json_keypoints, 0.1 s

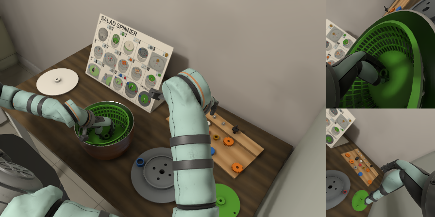R 455 -330 358, 0 0 -100, 100 0 0, 81, tips 13 -10 103, 18 89 104, 3 90 105. L 407 16 42, 1 -4 -100, -97 23 -2, 17, tips 12 -22 104, 18 -51 105, 4 -52 105. Base. Camera 53 -532 878, 53 42 -74, 64 -76 3
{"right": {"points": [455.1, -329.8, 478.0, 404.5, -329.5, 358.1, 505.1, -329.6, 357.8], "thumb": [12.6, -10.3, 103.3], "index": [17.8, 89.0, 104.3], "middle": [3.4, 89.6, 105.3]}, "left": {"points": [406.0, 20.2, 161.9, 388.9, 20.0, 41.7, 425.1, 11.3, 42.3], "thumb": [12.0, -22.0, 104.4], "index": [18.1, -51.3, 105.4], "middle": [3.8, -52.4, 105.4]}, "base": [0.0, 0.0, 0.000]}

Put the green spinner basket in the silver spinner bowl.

{"right": {"points": [454.9, -329.4, 478.0, 404.4, -329.3, 358.1, 505.0, -329.3, 358.0]}, "left": {"points": [405.7, 20.4, 156.1, 395.8, 18.5, 36.0, 417.4, 13.4, 36.4], "thumb": [13.1, -35.4, 101.3], "index": [17.2, -41.0, 101.8], "middle": [3.3, -48.4, 103.3]}}
